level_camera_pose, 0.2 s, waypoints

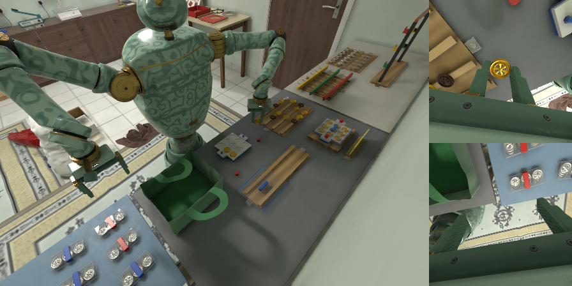R -367 525 343, 0 100 0, -73 0 -68, 110. L 186 689 799, 0 100 0, -100 0 3, 33. Base. Camera 741, -4 73 68, 100 6 0
R408631336500600500427500432110 L546672450500600500400500503033 B500500500

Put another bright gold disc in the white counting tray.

L533672428499600500400499503030
